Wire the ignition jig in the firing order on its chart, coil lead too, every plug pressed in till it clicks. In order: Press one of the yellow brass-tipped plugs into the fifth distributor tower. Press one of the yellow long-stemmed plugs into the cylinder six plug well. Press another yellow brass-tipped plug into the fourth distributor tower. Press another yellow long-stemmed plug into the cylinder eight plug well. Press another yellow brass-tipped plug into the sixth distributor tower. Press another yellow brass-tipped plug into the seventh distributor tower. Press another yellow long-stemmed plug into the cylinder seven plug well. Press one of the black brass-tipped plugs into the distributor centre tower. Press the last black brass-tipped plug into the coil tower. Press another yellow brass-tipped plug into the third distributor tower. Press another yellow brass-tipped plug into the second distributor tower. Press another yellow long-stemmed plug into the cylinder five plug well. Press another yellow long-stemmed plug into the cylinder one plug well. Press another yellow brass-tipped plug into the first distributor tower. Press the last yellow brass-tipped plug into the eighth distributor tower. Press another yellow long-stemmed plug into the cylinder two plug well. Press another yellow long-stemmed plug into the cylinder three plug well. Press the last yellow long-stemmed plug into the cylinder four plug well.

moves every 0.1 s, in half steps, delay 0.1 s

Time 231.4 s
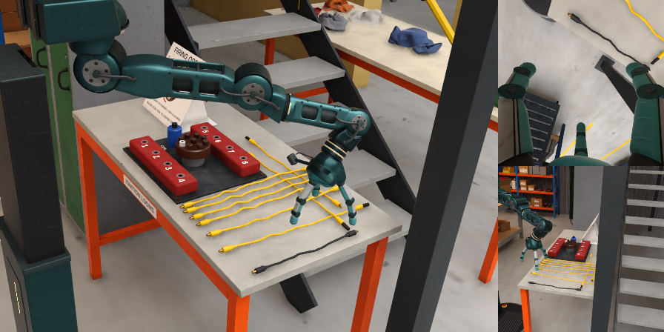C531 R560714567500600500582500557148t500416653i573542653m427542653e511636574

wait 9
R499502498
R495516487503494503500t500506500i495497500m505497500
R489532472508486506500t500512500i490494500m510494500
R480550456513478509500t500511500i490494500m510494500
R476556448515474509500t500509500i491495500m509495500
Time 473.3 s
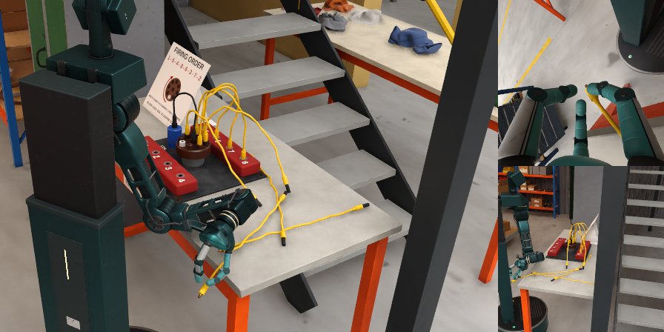C531 R486772564470579447543561567022t500483650i517510651m482510651e451761619

R507472511t500497502i501501501
R508458514t500498501
R514450515499498498500t500497501i502501501m498501500
R534450503499494496500
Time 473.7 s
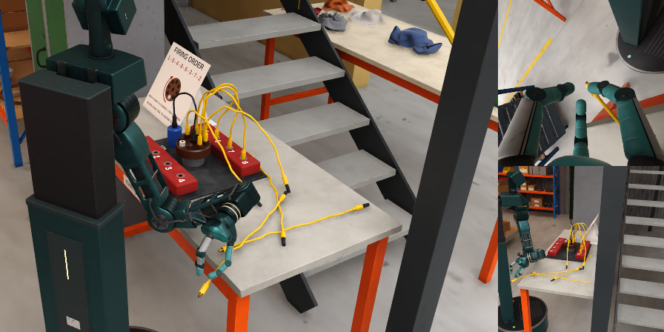C531 R488766566470579447543561567026t500479652i519511652m482511652e453760619

R552450493497488495500t500498500
R564444485496482493500
R571440486496480493500
R574438489497476495500
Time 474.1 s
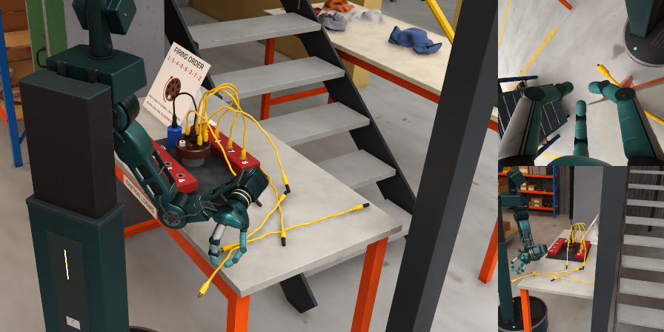C531 R499754565479579443539560569030t500477653i520511653m480512652e462756619

R569450494498474501500
R547484504503474510500
R520518513505478519500
R498540517508484523500
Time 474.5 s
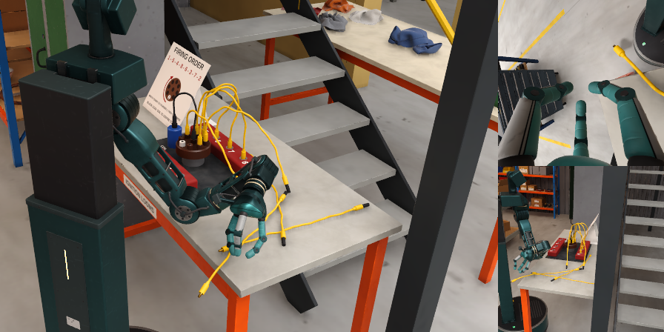C531 R511748564486579440524561575030t500477652i520511653m480512652e470750619

R486546516508488521500
R482542511506492515500
R486528508505496511500
R493514504
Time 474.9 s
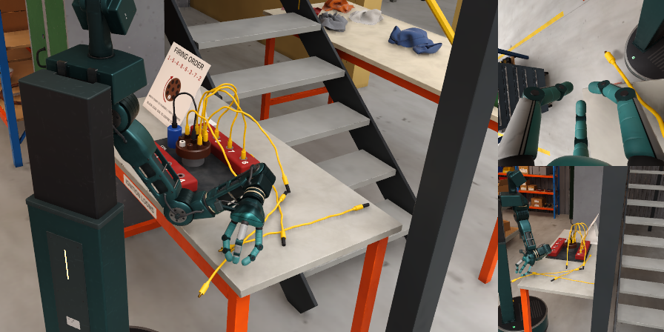C531 R508756567480579443510560579030t500477652i520511653m480512652e465753620

hold
hold
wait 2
R500492500
R500482500e500484500
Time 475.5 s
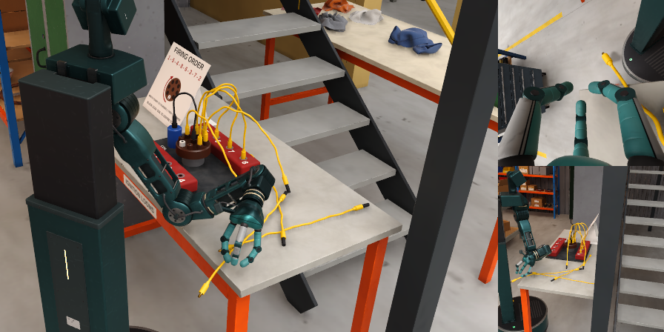C531 R508757567478580443509559580030t500477652i520511653m480512652e465754620

R500472500e498472501
R500462500e498462501
R498456501e500460500
R500448500e502456499
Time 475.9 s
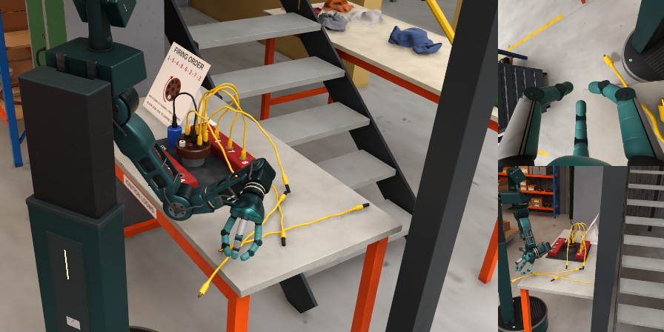C531 R508751567478580443509559580030t500477652i520511653m480512652e465749620

R500450500e502456499
R500454500e500456500
R500458500e498456501
R500456500e498456501
